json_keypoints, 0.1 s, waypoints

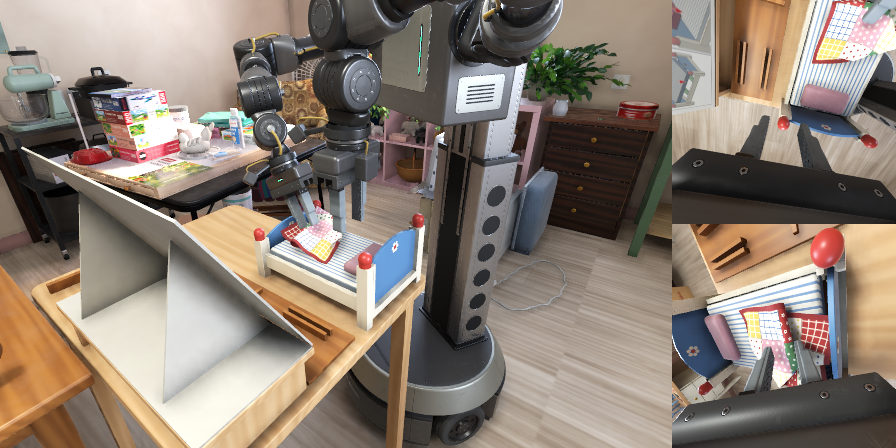R 423 120 117, -23 39 -89, 45 -77 -46, 30. L 409 338 220, 0 0 -100, -86 -51 0, 40. Base. Camera 610 848 491, -29 -84 -46, -94 34 -3
{"right": {"points": [450.9, 73.0, 224.0, 411.8, 139.1, 128.5, 434.2, 101.2, 105.9]}, "left": {"points": [409.4, 337.9, 339.7, 383.2, 322.4, 219.8, 435.0, 353.5, 219.7]}, "base": [0.0, 0.0, 0.000]}

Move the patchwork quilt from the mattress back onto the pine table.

{"right": {"points": [462.6, 52.6, 302.0, 428.7, 110.7, 199.6, 452.1, 71.1, 181.3]}, "left": {"points": [409.3, 338.7, 339.6, 383.2, 322.5, 219.8, 434.9, 353.6, 219.5]}, "base": [0.4, 0.0, -0.001]}
